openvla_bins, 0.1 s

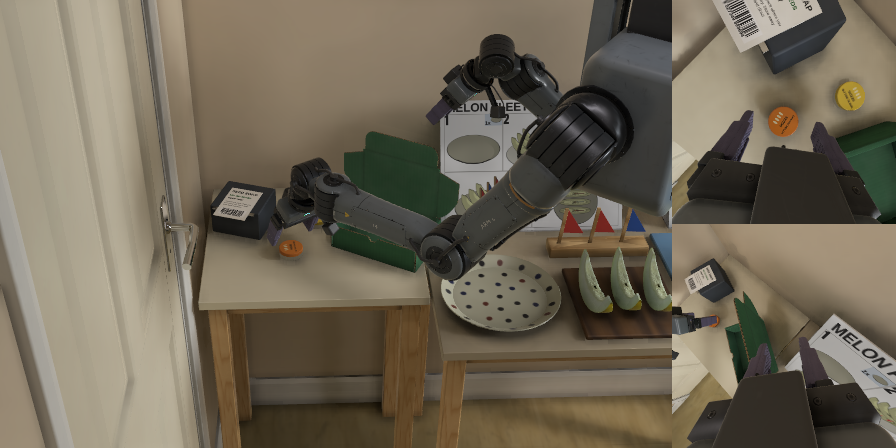R 226 -243 2042, -47 45 76, 60 -47 65, 42. L -100 15 2060, -24 52 82, 82 -34 46, 84. Base. Camera 1289, 0 -81 -59

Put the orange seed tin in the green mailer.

128 128 128 128 128 128 114 127 136 136 128 128 128 227 128 128 128
